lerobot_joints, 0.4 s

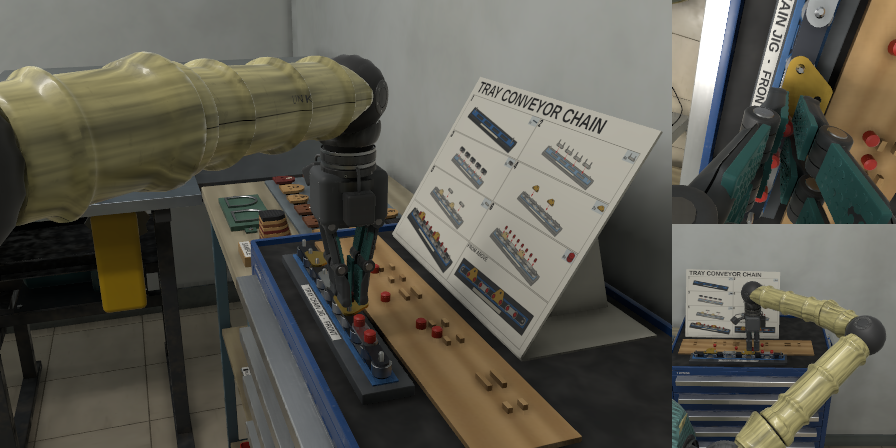R joints 125 44 65 106 -66 -84 -42, 708 -188 1036, 0 0 -100, 99 13 0, 7. Torso joints 537. Camera 568 -935 1400, 15 92 -35, 99 -17 -1
{"j1.pos": 125.1, "j2.pos": 43.9, "j3.pos": 64.7, "j4.pos": 105.5, "j5.pos": -66.3, "j6.pos": -84.5, "j7.pos": -42.4, "grip.pos": 7, "t1.pos": 537.1}

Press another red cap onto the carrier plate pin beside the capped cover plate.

{"j1.pos": 124.8, "j2.pos": 44.0, "j3.pos": 64.3, "j4.pos": 105.9, "j5.pos": -66.7, "j6.pos": -83.8, "j7.pos": -42.2, "grip.pos": 0, "t1.pos": 537.1}
